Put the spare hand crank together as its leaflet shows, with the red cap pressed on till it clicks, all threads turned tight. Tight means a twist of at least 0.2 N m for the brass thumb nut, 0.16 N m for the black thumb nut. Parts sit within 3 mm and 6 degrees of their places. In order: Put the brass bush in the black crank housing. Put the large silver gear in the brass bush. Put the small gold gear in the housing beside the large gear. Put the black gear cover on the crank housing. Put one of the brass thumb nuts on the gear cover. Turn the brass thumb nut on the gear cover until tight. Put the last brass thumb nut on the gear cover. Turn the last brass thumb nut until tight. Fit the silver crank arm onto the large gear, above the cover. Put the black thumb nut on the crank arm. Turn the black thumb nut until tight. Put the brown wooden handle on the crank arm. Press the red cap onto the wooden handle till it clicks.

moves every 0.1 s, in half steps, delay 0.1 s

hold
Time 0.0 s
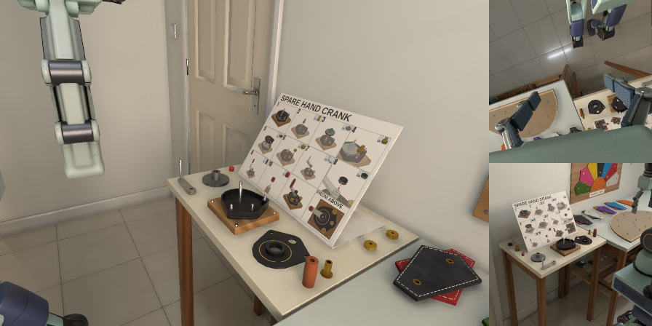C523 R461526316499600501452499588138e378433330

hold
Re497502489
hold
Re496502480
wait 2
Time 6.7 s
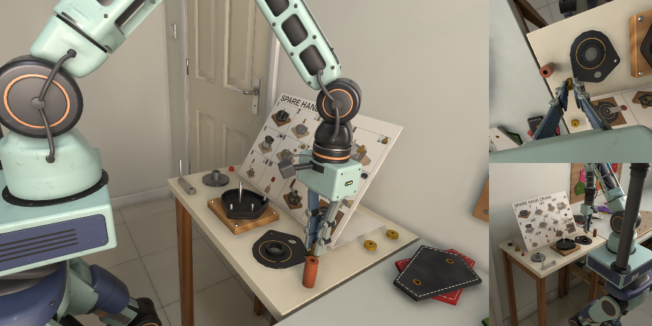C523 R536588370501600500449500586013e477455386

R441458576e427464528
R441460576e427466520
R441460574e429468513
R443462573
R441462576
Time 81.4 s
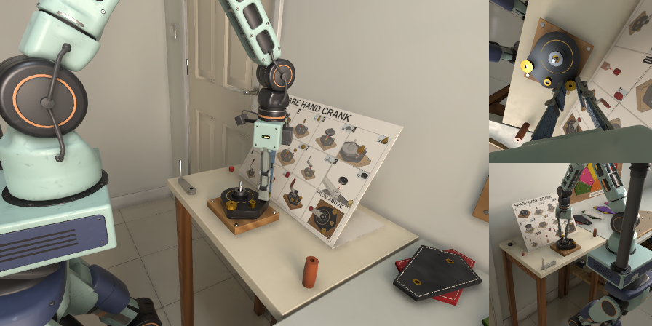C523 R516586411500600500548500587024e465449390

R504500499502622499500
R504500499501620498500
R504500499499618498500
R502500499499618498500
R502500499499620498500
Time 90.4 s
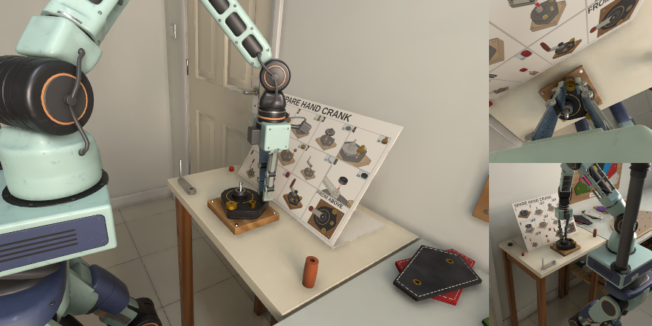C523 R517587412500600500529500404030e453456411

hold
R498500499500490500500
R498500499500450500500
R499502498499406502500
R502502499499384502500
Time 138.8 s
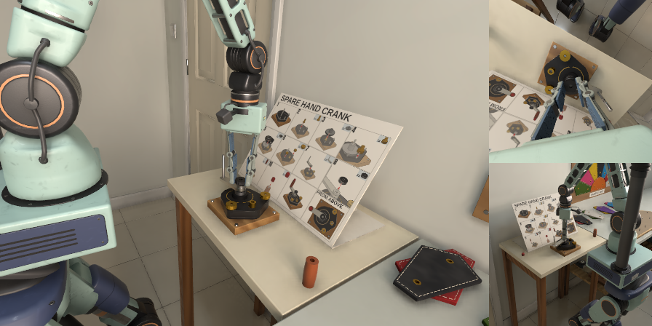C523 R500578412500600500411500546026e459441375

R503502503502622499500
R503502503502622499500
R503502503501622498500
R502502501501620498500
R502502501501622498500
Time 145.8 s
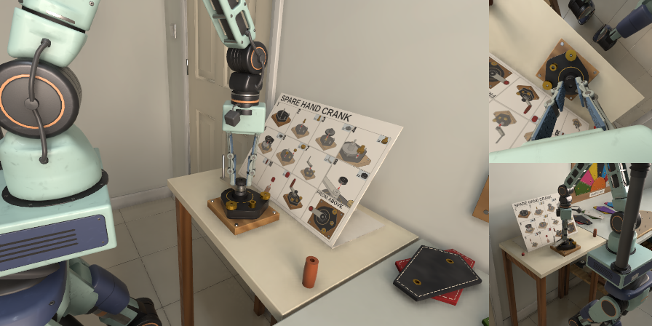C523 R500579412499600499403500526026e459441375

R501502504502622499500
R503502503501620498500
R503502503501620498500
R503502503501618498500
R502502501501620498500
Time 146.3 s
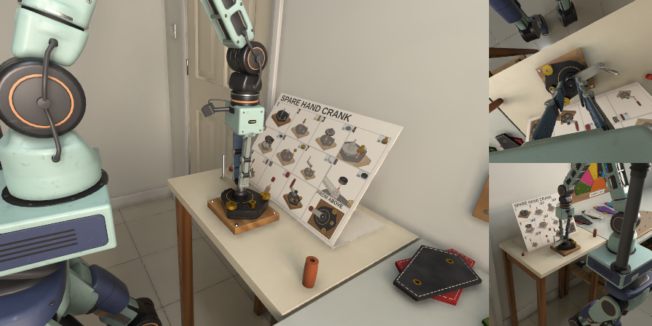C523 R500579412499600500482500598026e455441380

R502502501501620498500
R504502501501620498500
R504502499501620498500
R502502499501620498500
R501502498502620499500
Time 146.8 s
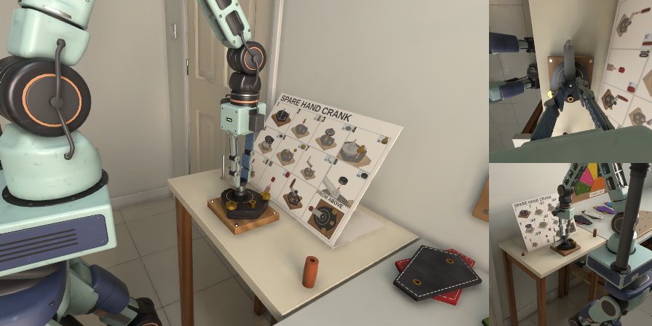C523 R500579413500600500581500559026e451441386

R501502498502622499500
R501502498499620498500
R499502498499620498500
R499502496500618500500
R497502497500618500500
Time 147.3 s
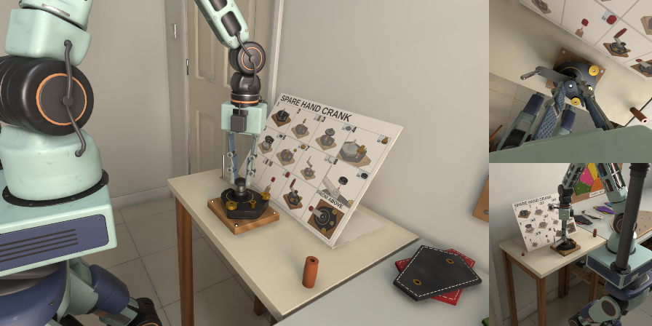C523 R501579413500600500588500453026e447443392

R497502497500620500500e472512538
R497502497500598500500e469516545
R496500499498548501500
R496500499498514501500
hold
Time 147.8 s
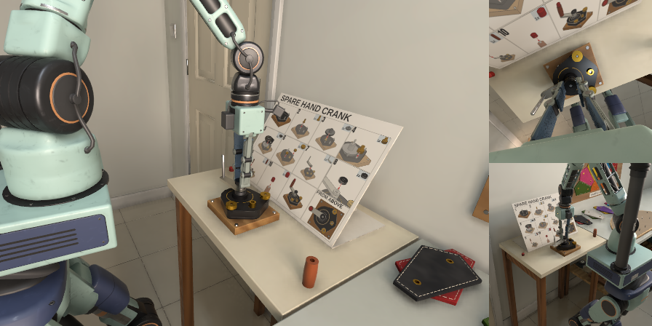C523 R501579413500600500539500408026e442445400

hold
R496500499500498500512
hold
hold
hold
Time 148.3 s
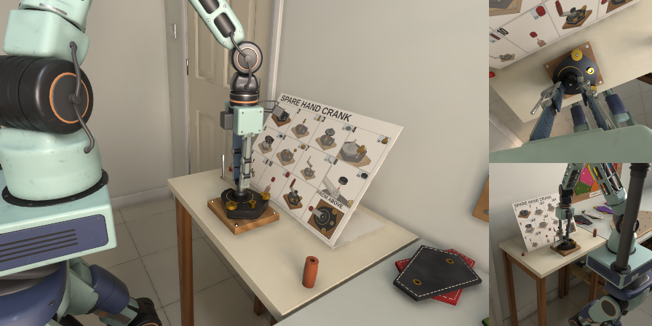C523 R500579413500600500539500408039e441445400

R500502500498476501500
R500500500498430501500
R502500499500394500500
R501500498500380500500
R500500500498378501500
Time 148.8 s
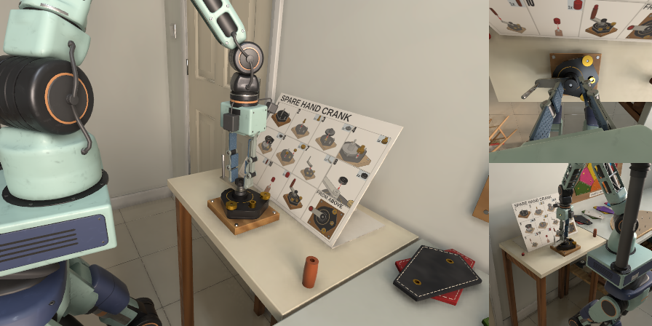C523 R500579412500600500588500453039e445443394

R500500500498380501500
R500500500500382500500
R500500500500380500500
R500500500498380501500
R500500500498380501500
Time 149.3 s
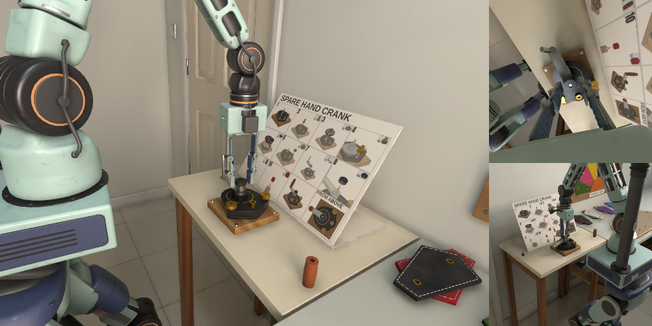C523 R500579413501600500581500559039e450442387

R500500500500380500500
R500500500500380500500
R502500499498380501500
R502500499498380501500
R500500500498382501500
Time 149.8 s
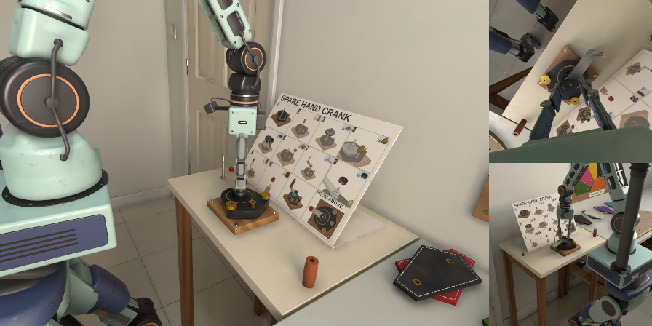C523 R501579412500600500482500598039e455441382

R500500500500380500500
R501500502500382500500
R500500500498382501500
R500500500498380501500
R500500500500380500500
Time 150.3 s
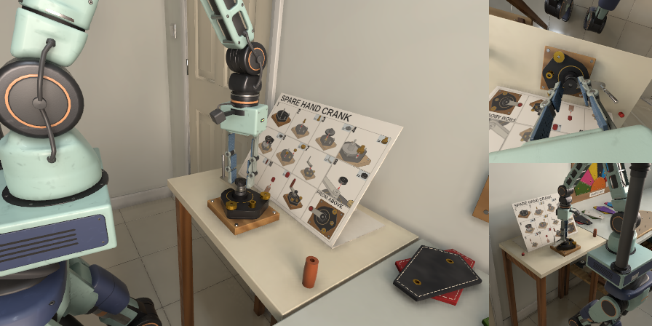C523 R501579413500600500404500526039e459441376

R500500500500380500500
R500500500500380500500
R502500499498380501500
R499500498498380501500
R500500500500382500500
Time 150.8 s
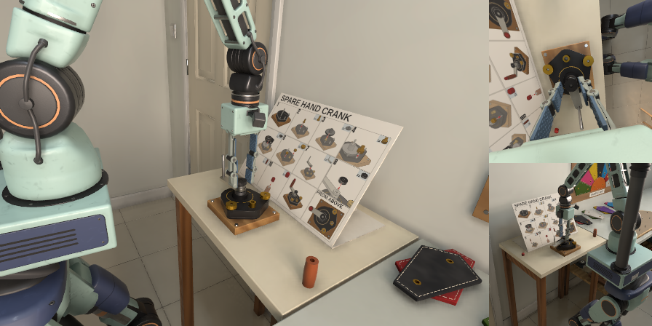C523 R501579412500600500435499424039e463442370

R500500500500382500500
R500500500500380500500e513504481
R500500500500382500500
R500500500500402500480
R502500499500450500500
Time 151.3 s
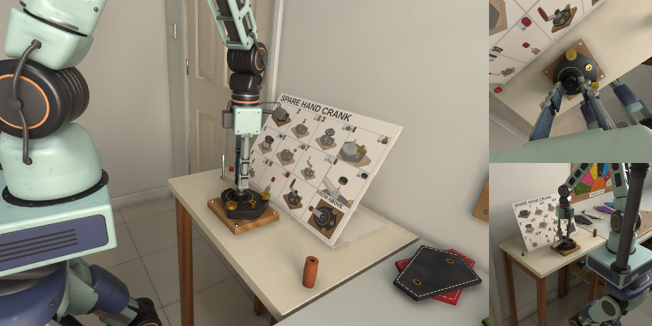C523 R501579412500600500534500406037e468443365

hold
hold
hold
hold
R500500500500522500500
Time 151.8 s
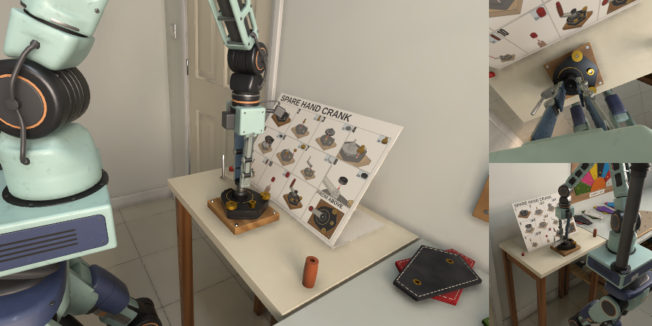C523 R501579412500600500539500408026e468443364

R499500498500566500500
R500500500500600500500
R500500500500612500500
R498500501500614500500
R498500501502614499500
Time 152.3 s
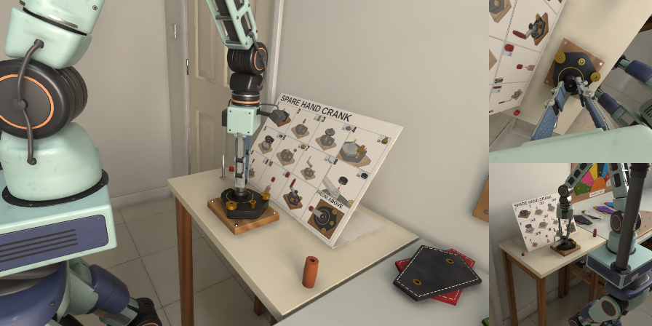C523 R501579412500600500456499410026e464442370

R499500502502612499500
R499500502502612499500
R499500502502614499500
R501500502502612499500
R501500504502614499500
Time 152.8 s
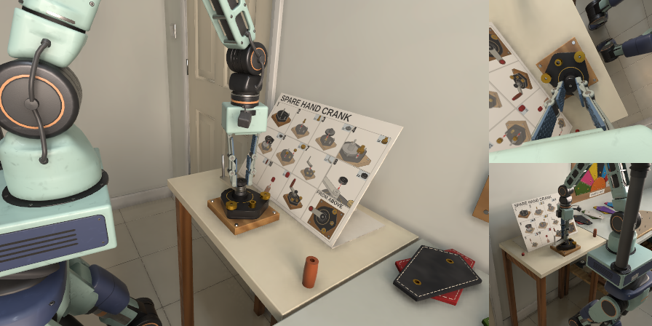C523 R501579412500600500400500494026e460441375

R501500504502612499500
R501500504502612499500
R501500504502614499500
R503500503501614498500
R503500503501612498500
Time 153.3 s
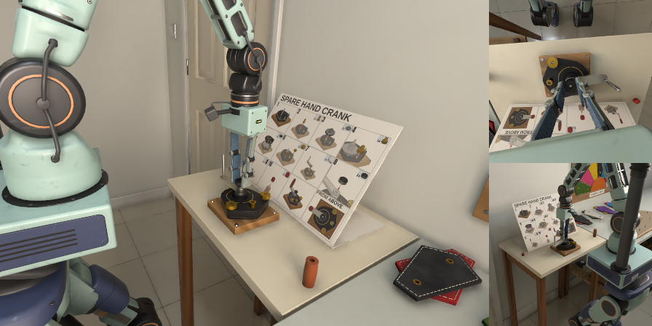C523 R500579412499600499446500584026e456441380

R502500501501612498500
R502500501501614498500
R502500501501616498500
R504500501502614499500
R504500499502612499500
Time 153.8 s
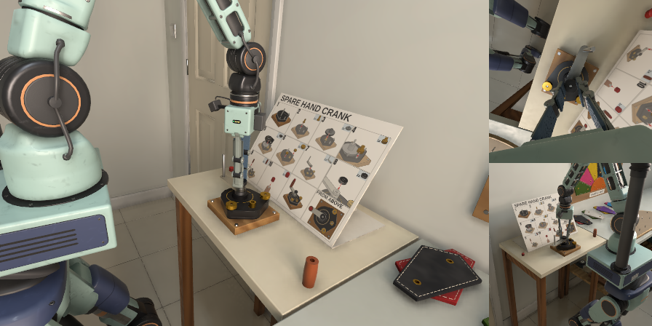C523 R500579413499600500547500588026e452442385

R502500499501614498500
R501500498499612498500
R501500498499614498500
R501500498501614498500
R499500496501612498500
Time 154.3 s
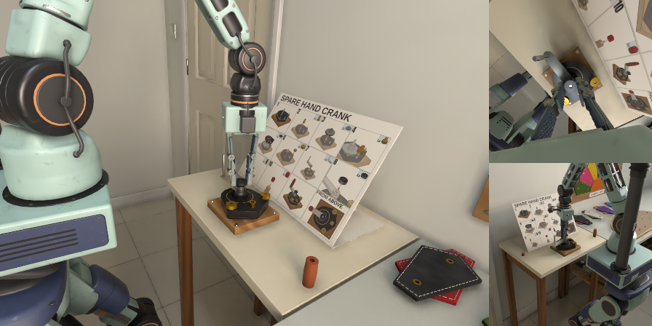C523 R500579413500600500600500501026e448443391

R499502496500612500500
R499502496500612500500
R497500497500594500500
R498500499498550501500
hold
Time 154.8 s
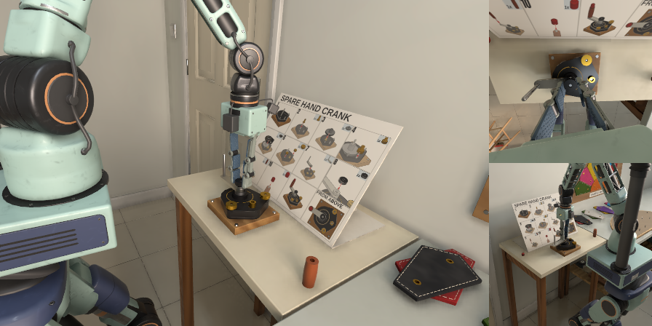C523 R500579412500600500568500427028e444444397

R500500500500504500500
hold
hold
R500500500500516500500
R500500500500528500500
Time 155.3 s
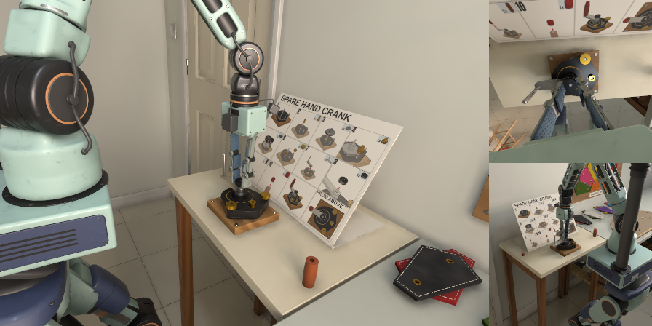C523 R500579412500600500565500424028e444444397

R500500500500524500500
hold
hold
R500500500500502500513
hold
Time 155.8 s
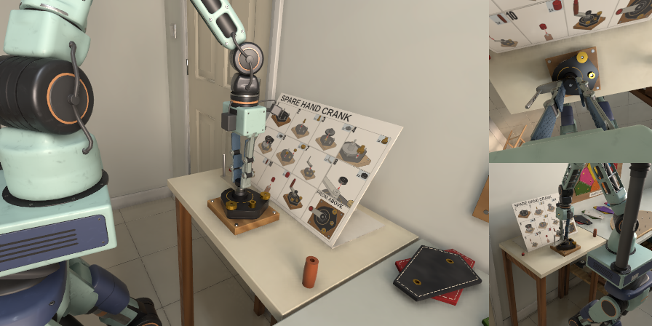C523 R500579413500600500557500418030e443445398

hold
hold
hold
hold
R505478490
R513456473
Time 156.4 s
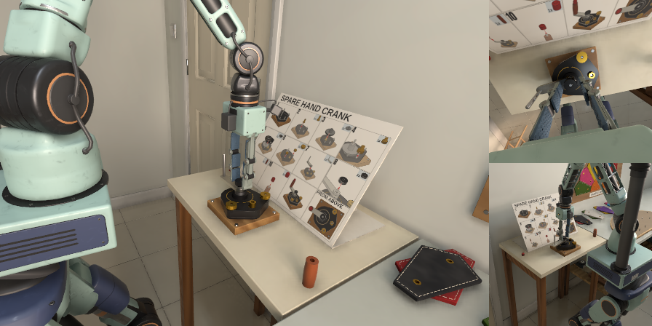C523 R501578412500600500557500418042e443444397

R530456445
R545474420
R555492406
R554504402498500501503
R554510400
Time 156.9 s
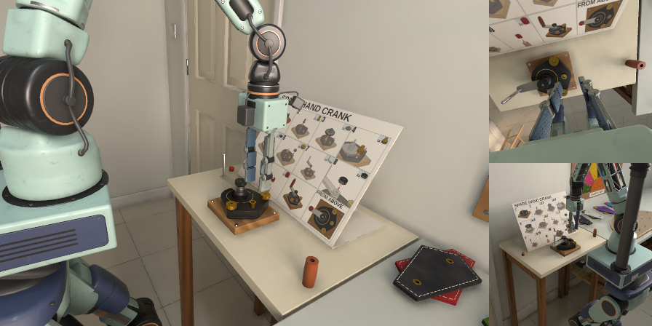C523 R512572391500600500557501418044e449442389

R554512402
R554514402
R554516400
R552516403
R554520407
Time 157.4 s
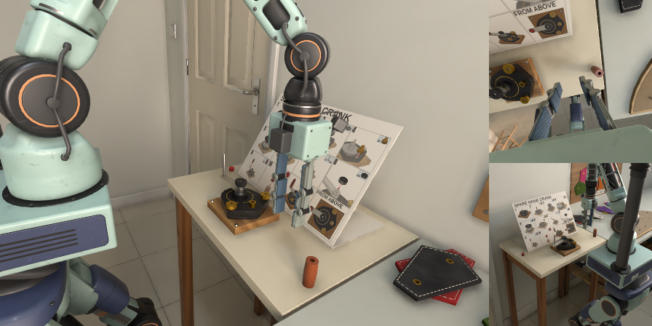C523 R527576365499600500557501418045e466447384

R542526425
R528528448
R515516473
R506506492
hold
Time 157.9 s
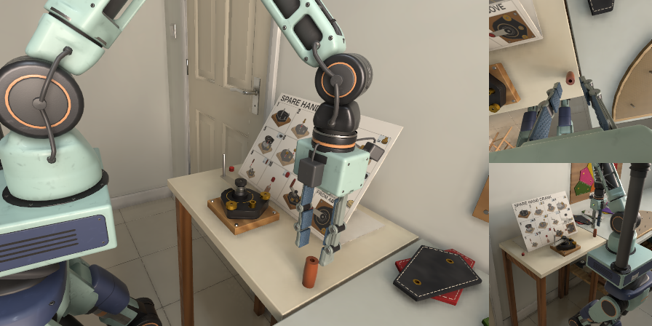C523 R534581352500600500557500418045e476452381

hold
R501522502
R501544502
R501554502
R500546500
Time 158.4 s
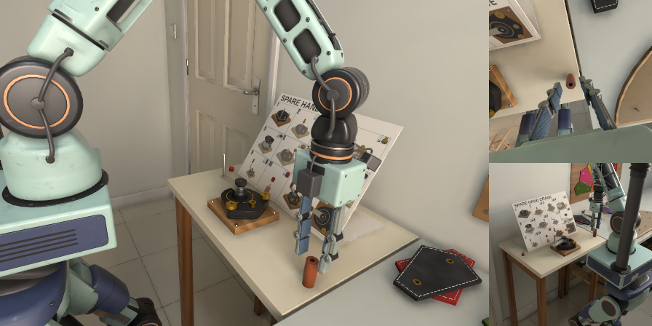C523 R535588353500600500557500418045e480456381

R499526498
hold
hold
R500500500500500500460
R500500500500500500460
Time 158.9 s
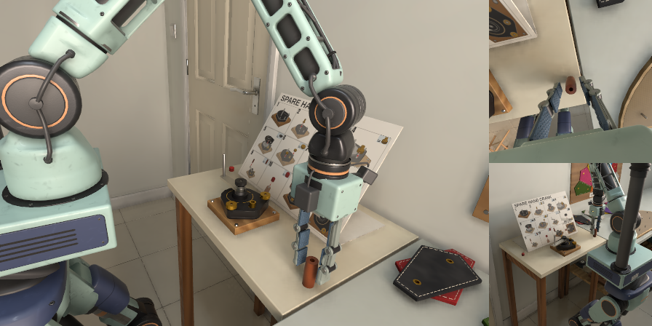C523 R535592353500600500557500418043e482457381

R500500500500500500460
R500500500500500500465
hold
hold
hold
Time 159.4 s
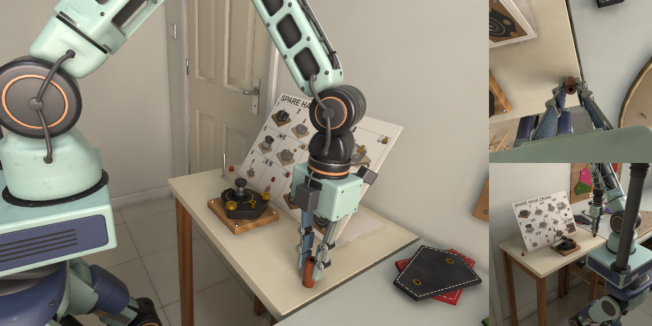C523 R535592353500600500557500418023e482457381

hold
R488488522500498500500
R474474545500496500500
R461462566498494499500
R455458574
R453454579500496500500
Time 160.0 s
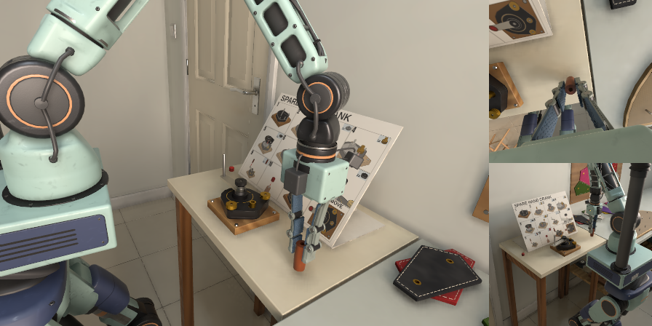C523 R528586363501600499559499419023e470450387

R453454581501494502500
R451456581501494502500
R453456581500494500500
R453454581500494500500
R455456578501494502500
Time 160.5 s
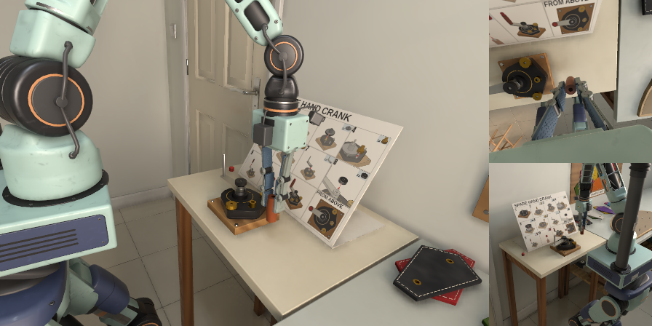C523 R515573385502600499563498422023e449442388

R453456579501494502500
R453456581500494500500
R453456581500496500500
R455456578500496500500
R453456581501494502500
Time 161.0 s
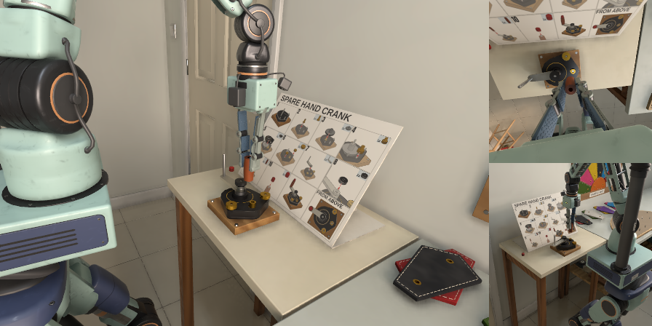C523 R502561407502600498567497426023e435437382

R451460581501494502500
R455470578500494500500
R457482571500494500500
R470502553
R482518530
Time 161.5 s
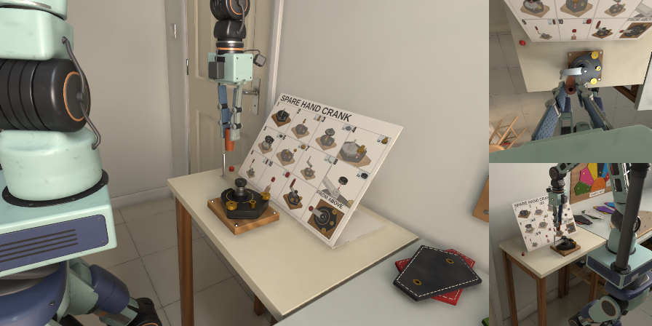C523 R490553427502600497571497430023e430437383

R493516512501500502500
hold
hold
R500508500
R500516500
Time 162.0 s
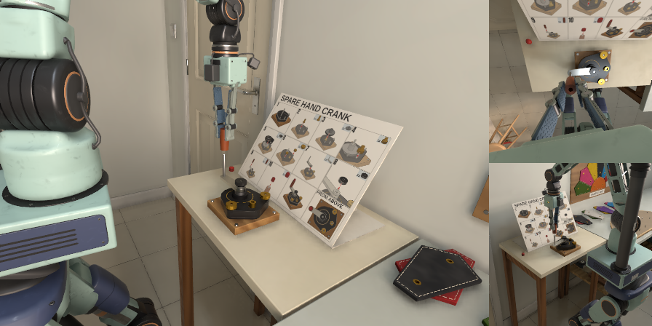C523 R489556429502600498571497430023e430438386

R500516500
R499512498
R499510498
R500508500
R501506502
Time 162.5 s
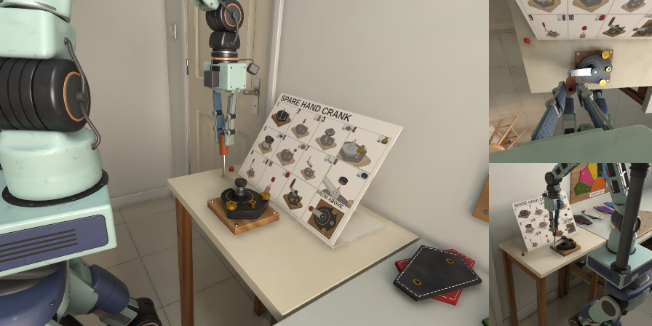C523 R488559429501600498571497430023e430438388

R500502500
hold
hold
R501512502
R502528501
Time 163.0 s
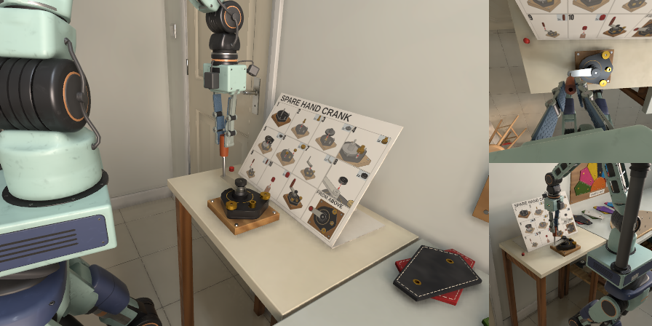C523 R488560429502600498571497430023e430439389

R502538501
R502544499
R502544499e505518536
R504544501
R504534501
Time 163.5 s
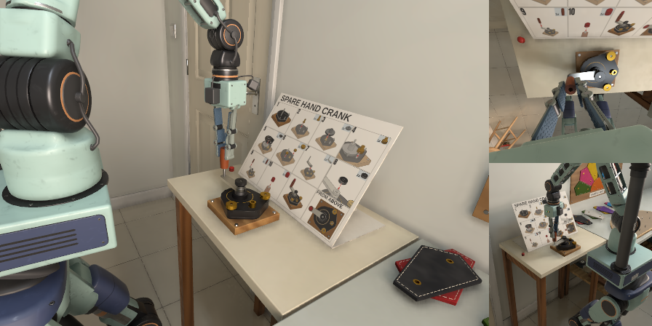C523 R489571429501600497571497430023e432443398

R502524499500498500513
R500512500
R500504500500500500500
hold
hold
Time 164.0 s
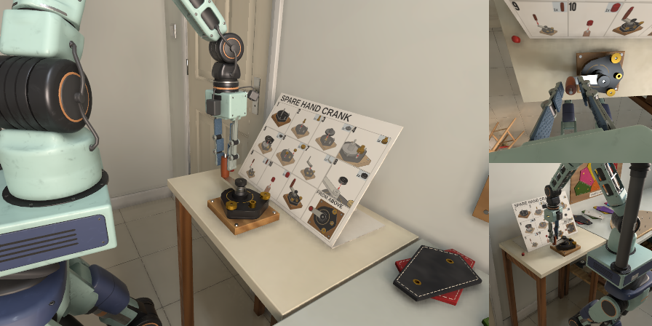C523 R490575430501600497571497430036e433445400

hold
R500468500
R501438502500498500500
R500426515502492499500
R501440533501482502500
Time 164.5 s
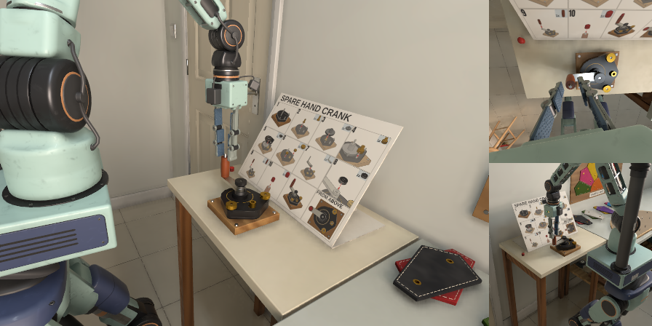C523 R490565431502600498573497432036e431441394

R505474559501466502500
R507514579499454502500
R506544590499448502500
R507560592501446502500
R509566591502446499500
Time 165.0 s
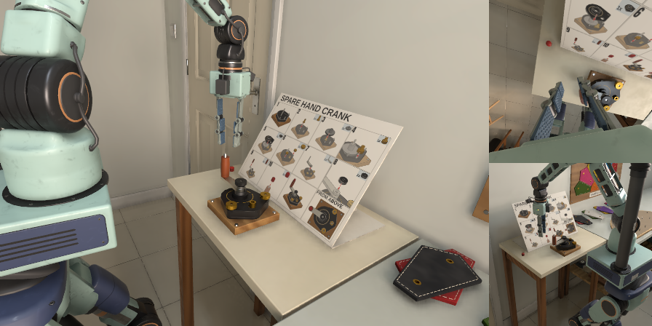C523 R491569451500600498594499467036e435449407

R509568591502446499500
R506570590502446501500
R506570584504450501500
R505566567504462501500
R503554545504474499500
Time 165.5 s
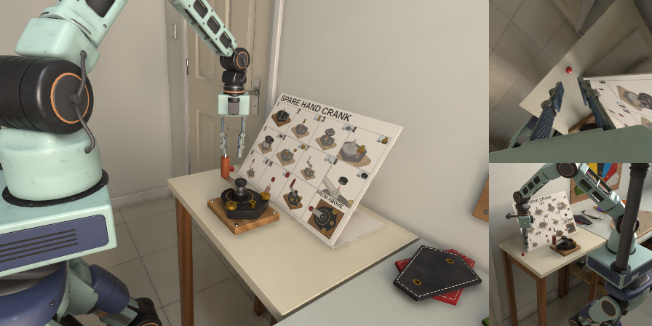C523 R493587473500600499599501512036e444465423

R502532522504486499500
hold
R502500501
hold
R500502500500500500500
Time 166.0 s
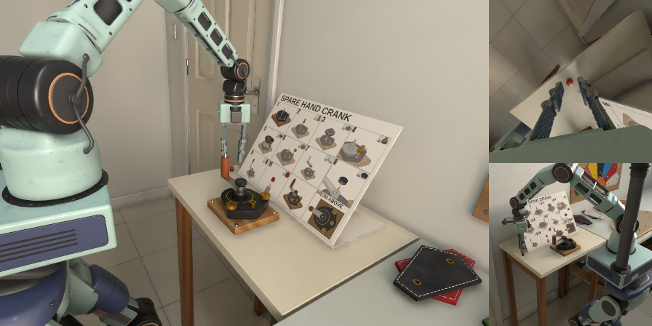C523 R493591476500600500598500518036e446468425

R496514495
R494526493
R496532495
R499528498
R499518498
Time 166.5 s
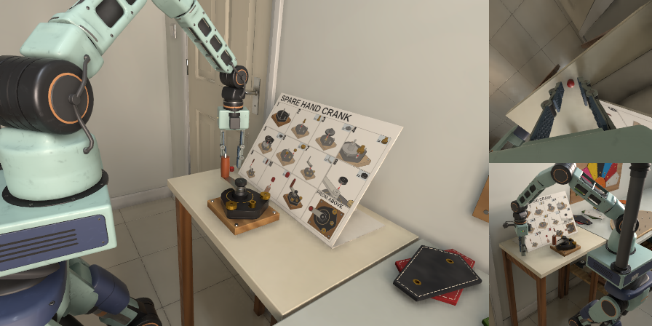C523 R492597475500600500598500518036e446471427

hold
R500500500
R501498502500500500464
hold
hold
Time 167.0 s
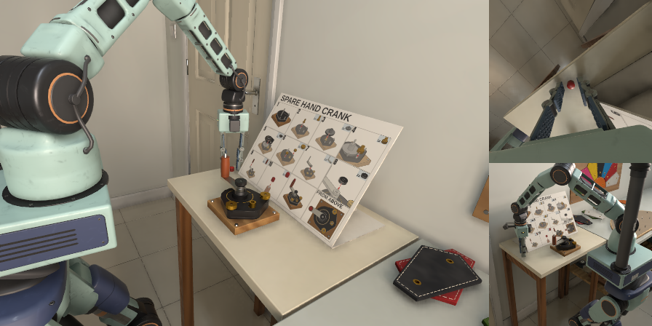C523 R492598475500600500598500518024e446471427

hold
hold
hold
hold
hold
R500474492
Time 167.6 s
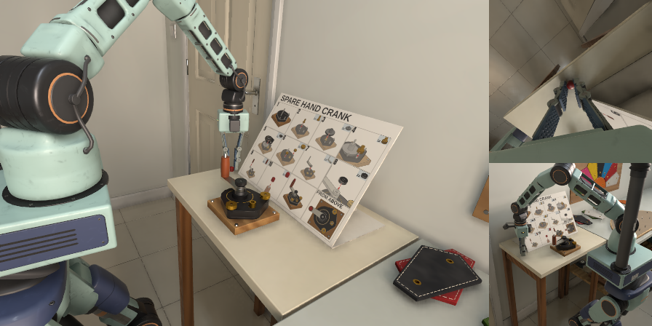C523 R492598475500600500598500518017e446471427

R499448484
R496428466
R495426447498500501500
R495426433
R495434426
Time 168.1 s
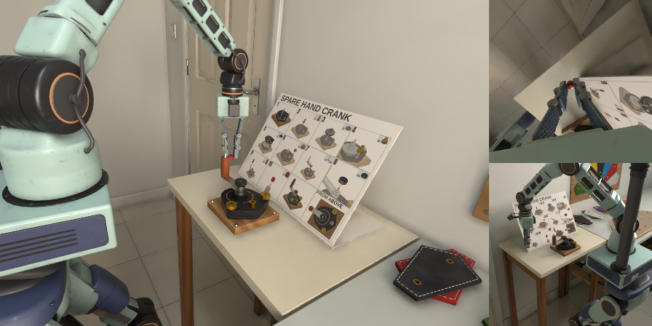C523 R491580464500600500598500518017e442457415

R495438422496500499500
R495442420
R494442418
R494446418
R494454418
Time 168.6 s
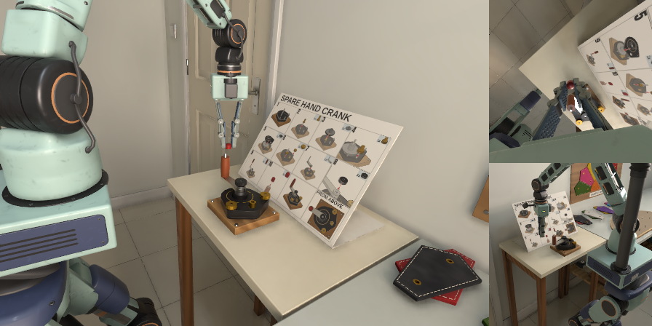C523 R490564443501600499598499519017e437442395

R494468425
R496492445
R499512469496500501500
R500514487
R499506498
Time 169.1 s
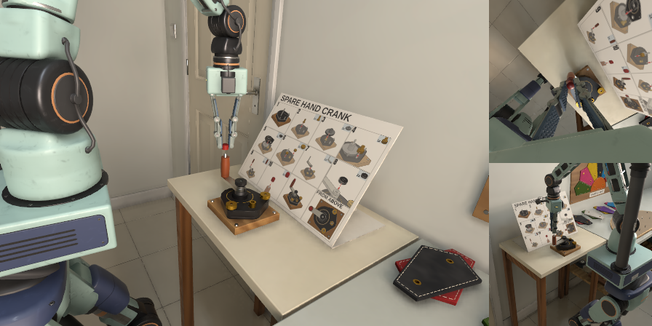C523 R489562430500600498598500519017e436438386

hold
hold
R502504499499500498500
R502508499
R500510500
